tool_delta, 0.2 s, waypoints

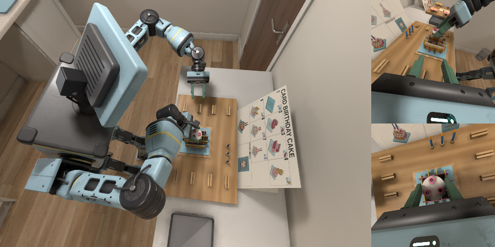R 31 775 297, 55 84 -6, -11 0 -99, 56. L 43 758 495, -1 38 -93, -100 1 1, 44. Base. Camera 898, -2 91 41, 100 3 0

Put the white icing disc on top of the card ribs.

R498500504499501501498 L500500500 B500501500
